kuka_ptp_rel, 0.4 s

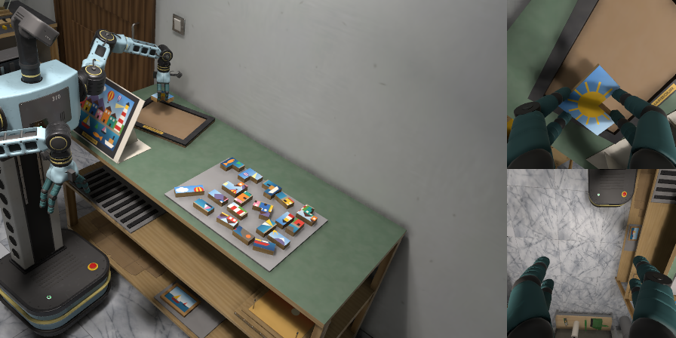R joints 113 47 -97 101 -73 97 144, 461 -191 290, 0 0 -100, 0 100 0, 112, tips 19 -66 131, 19 66 131, -19 66 131, -19 -66 131. L joints 76 137 -102 75 -73 72 -110, -11 720 117, 1 -1 -100, 72 -70 1, 54, tips 18 35 131, 19 -36 131, -19 -36 131, -19 36 131. Torso joints 698. Base. Camera 1455 -839 1301, -39 70 -59, 81 57 15

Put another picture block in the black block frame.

R: PTP_REL {A1 -0.01, A2 0.07, A3 -0.01, A4 0.00, A5 -0.01, A6 0.00, A7 -0.06}
L: PTP_REL {A1 2.19, A2 -2.18, A3 -2.39, A4 -11.68, A5 2.24, A6 1.88, A7 -3.55}
L: GRIP(39.4)
